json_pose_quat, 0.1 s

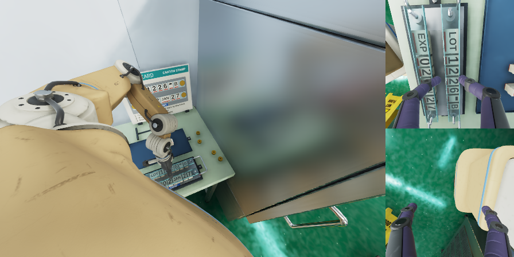R -3 -304 596, 0 0 -100, 0 100 0, 126, tips 0 -74 146, 0 74 147. L 170 306 907, 1 1 -100, 43 90 1, 34, tips 0 26 146, 0 -25 146. Base. Head 43 50. Camera 68 52 1519, 46 44 -77, 68 -73 0
{"right": {"position": [-0.003, -0.304, 0.596], "rotation": [0.001, 0.000, -1.000, 0.001], "gripper": 0.126, "thumb": [0.000, -0.074, 0.146], "index": [0.000, 0.074, 0.147]}, "left": {"position": [0.170, 0.306, 0.907], "rotation": [0.005, 0.219, 0.976, 0.004], "gripper": 0.034, "thumb": [0.000, 0.026, 0.146], "index": [0.000, -0.025, 0.146]}, "base": [0.000, 0.000, 0.000], "head": [0.754, 0.880]}

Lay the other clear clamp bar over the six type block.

{"right": {"position": [-0.003, -0.303, 0.597]}, "left": {"position": [0.172, 0.308, 0.908], "rotation": [0.004, 0.219, 0.976, 0.002], "gripper": 0.039, "thumb": [0.000, 0.030, 0.147]}}
